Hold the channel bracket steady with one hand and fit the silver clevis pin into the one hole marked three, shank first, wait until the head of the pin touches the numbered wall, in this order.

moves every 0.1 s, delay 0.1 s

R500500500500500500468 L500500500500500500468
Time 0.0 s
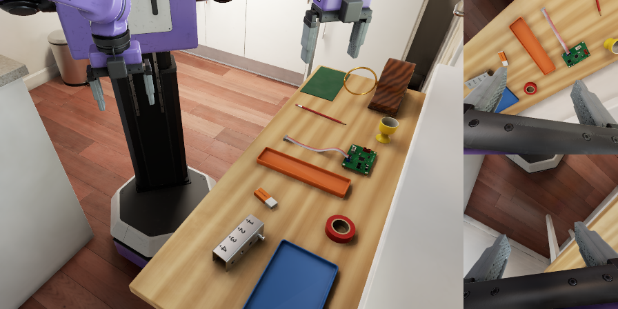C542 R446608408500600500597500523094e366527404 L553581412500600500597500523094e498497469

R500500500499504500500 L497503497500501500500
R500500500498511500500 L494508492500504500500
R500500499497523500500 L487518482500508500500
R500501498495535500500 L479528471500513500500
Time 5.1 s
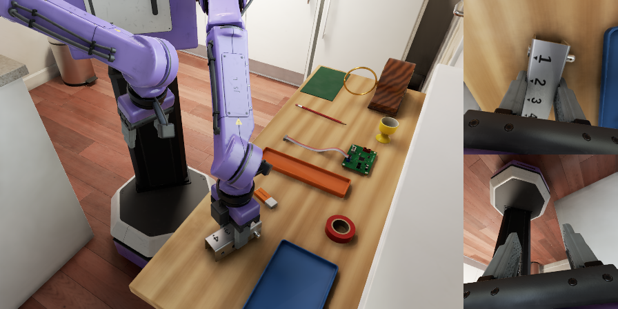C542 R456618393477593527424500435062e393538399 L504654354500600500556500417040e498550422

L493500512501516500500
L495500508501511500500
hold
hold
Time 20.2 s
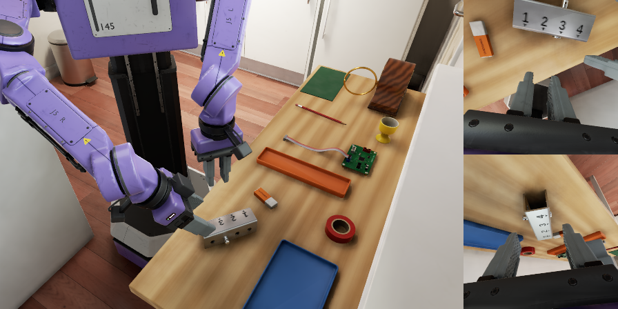C542 R489640354554581522462500593062e400572396 L495638377499600494407497462014e510523436

R500536500 L496536478500501500500
R500526500 L497534479
R500515500 L499528482
L501521486
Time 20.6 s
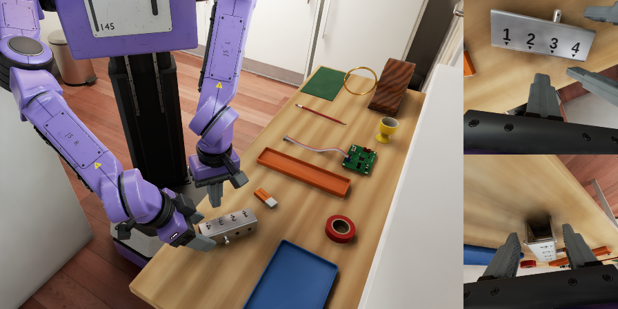C542 R489652354555581522462500593062e405580399 L494650370499600495407497463000e509534429

L502512491
hold
hold
R499500500500500500460
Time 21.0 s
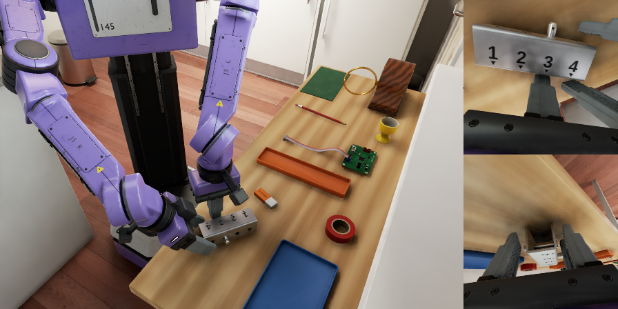C542 R489654354554581522463500593062e406582400 L494655367499600495407497463000e509540427

R499500500500500500460
R499500500500500500460
R500500500500500500490
R500500500500500500490
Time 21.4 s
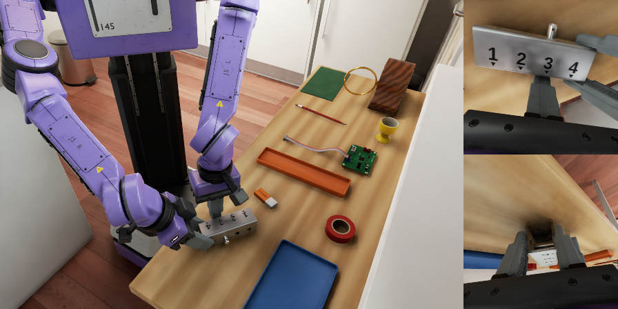C542 R489654354555581522463500593040e406582400 L494655367499600494407497463000e509540427

R500500500500500500490 L500500499
L501500497
L501500496
L502500496
hold
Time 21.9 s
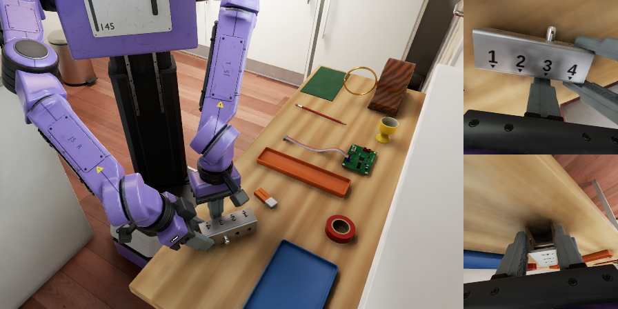C542 R489654354555581522463500593040e406582400 L495655366499600494407497463000e509540426

hold
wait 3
L499499501
L499499502
L497496508
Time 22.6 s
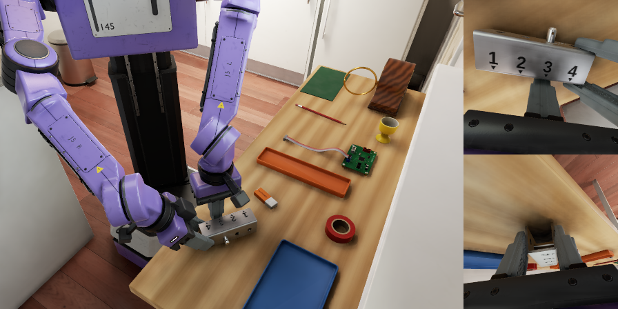C542 R489654354555581522463500593040e406582400 L495655366499600495407497463000e509541426

R500500501500500500522 L496492514
L498481519
L500469523500499500500
L503457526e503456525
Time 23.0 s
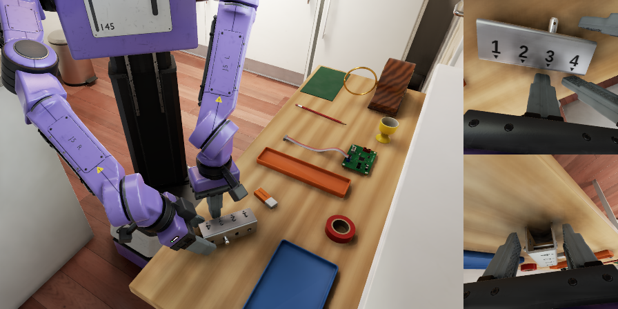C542 R489654354555581522463500593062e405582400 L494653369499600494407497463000e508537428

R500498500 L504450529500499500540e504453530
R500490500 L505455526500499500540e505459529
R500478500 L504465520500499500540e505469524
R500460500 L502479512501500500540e503482515
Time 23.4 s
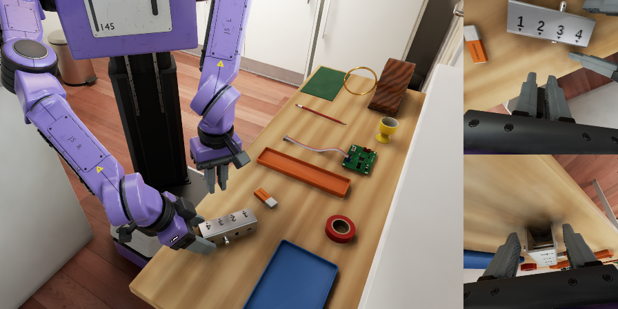C542 R489654354555581522463500593062e405581400 L495639377499600493407497462031e510523436

R500447500 L501489506501500500540
R499447500 L500496502501500500525
R499455500
R500471501
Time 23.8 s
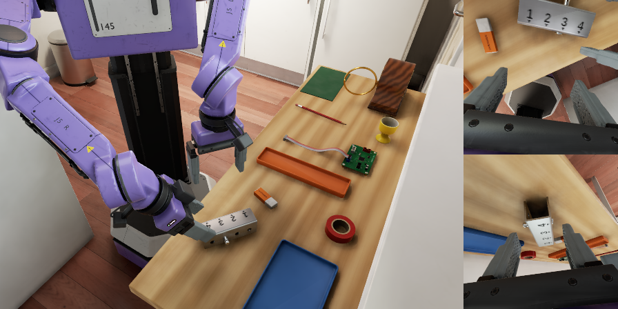C542 R489640354555581521463500593062e400572396 L496634380499600494408497462094e510518440

hold
hold
L500500500
hold
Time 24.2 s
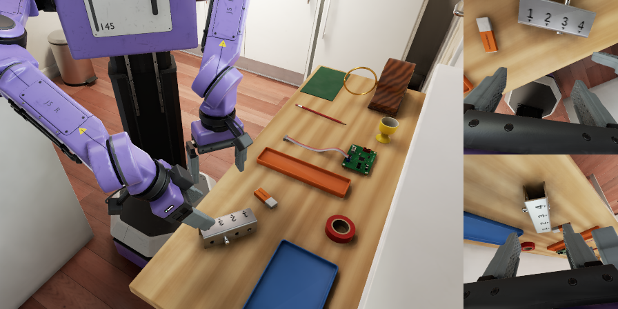C542 R489633354555581522463500593062e398568395 L496634380499600494408497462094e510518440

hold
hold
hold
hold
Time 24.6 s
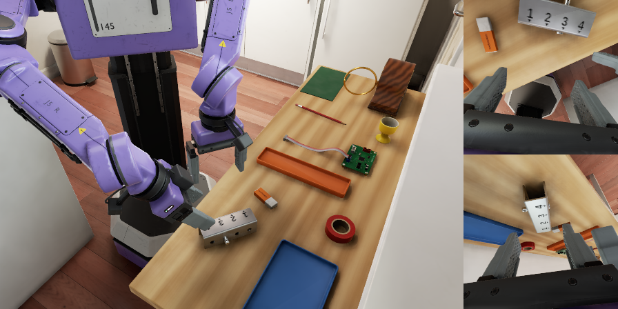C542 R489633354555581522463500593062e398568395 L496634380499600494408497462094e510518440

hold
hold
hold
hold
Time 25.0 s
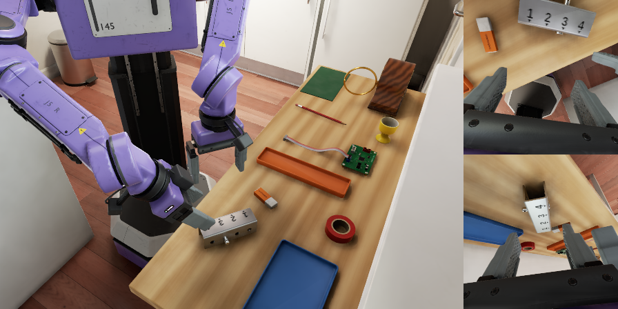C542 R489633354555581522463500593062e398568395 L496634380499600494408497462094e510518440

hold
hold
hold
hold
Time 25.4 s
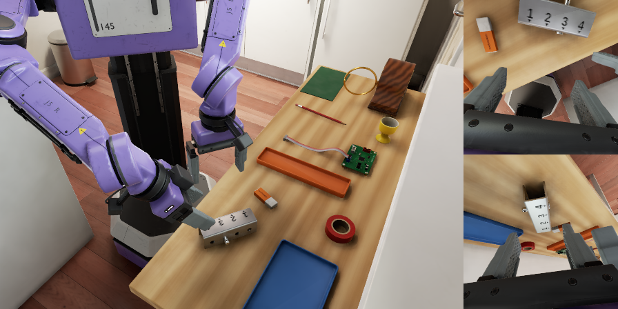C542 R489633354555581522463500593062e398568395 L496634380499600494408497462094e510518440

hold
hold
hold
hold
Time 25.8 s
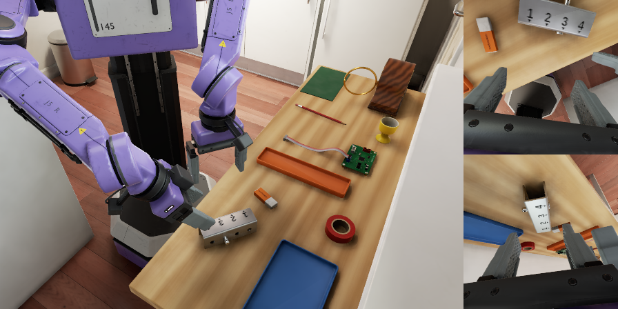C542 R489633354555581522463500593062e398568395 L496634380499600494408497462094e510518440

done
